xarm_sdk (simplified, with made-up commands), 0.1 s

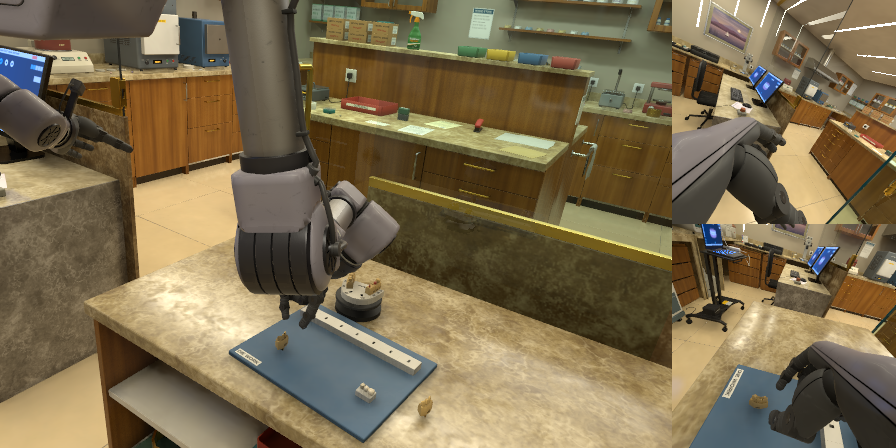R 308 -224 70, -32 11 -94, 56 82 -10, 14, tips 15 26 124, 22 67 125, 5 44 74, -11 40 66, -27 38 59. L 422 217 310, 80 -37 -47, -43 -90 -3, 96, tips 15 12 123, 26 -105 124, 5 -106 125, -16 -106 122, -40 -102 103. Base. Camera -429 -424 580, 90 18 -39, 23 -97 9
right.set_servo_cartesian([308.4, -223.8, 70.2, -174.1, -19.0, 143.6])
right.set_gripper_position(123)
right.move_thumb(14.6, 26.5, 124.0)
right.move_index(22.3, 67.0, 125.3)
right.move_middle(5.0, 43.8, 74.3)
right.move_ring(-11.3, 40.1, 65.6)
right.move_little(-27.1, 37.7, 59.1)
left.set_servo_cartesian([422.4, 216.6, 310.1, -176.4, -61.6, -28.7])
left.set_gripper_position(850)
left.move_thumb(15.0, 12.0, 123.1)
left.move_index(25.9, -105.4, 124.4)
left.move_middle(5.0, -106.2, 125.3)
left.move_ring(-16.1, -106.4, 121.7)
left.move_little(-39.7, -102.0, 103.2)
base.move(0.0, 0.0, 0.0)

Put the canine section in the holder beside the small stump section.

right.set_servo_cartesian([306.0, -221.7, 68.2, -174.1, -19.0, 143.6])
right.set_gripper_position(125)
right.move_thumb(14.9, 26.7, 123.8)
right.move_index(22.6, 67.1, 125.3)
right.move_middle(5.0, 43.0, 73.6)
right.move_ring(-11.5, 40.1, 65.7)
right.move_little(-27.4, 38.0, 59.4)
left.set_servo_cartesian([422.5, 216.9, 309.9, -176.3, -61.6, -28.7])
base.move(0.1, 0.1, 0.0)
